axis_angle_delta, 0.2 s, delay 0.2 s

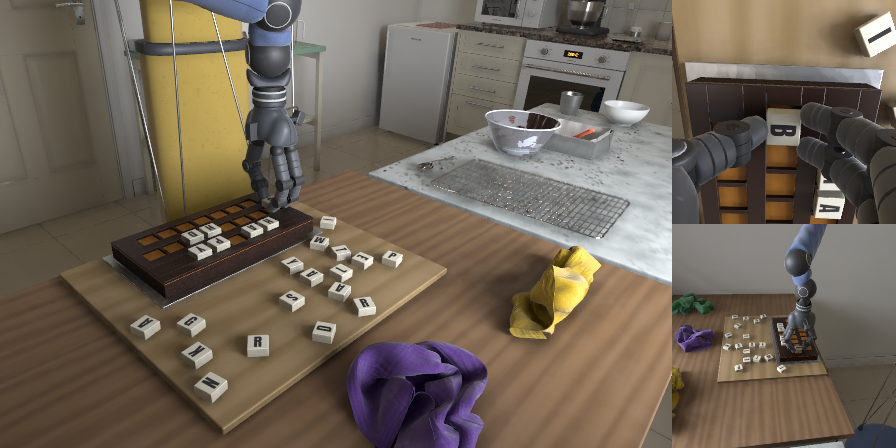R 570 -173 73, 1 0 -100, 99 15 1, 24, tips 0 -24 177, 15 22 178, -15 22 178. Base. Camera 1334 -627 475, -69 56 -46, 61 79 4

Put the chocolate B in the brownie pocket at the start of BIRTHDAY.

position: 0.0 0.0 -0.3; rotation: -0.27 -0.96 0.02 0.4; gripper: 2.2
base: 0.0 0.0 0.0
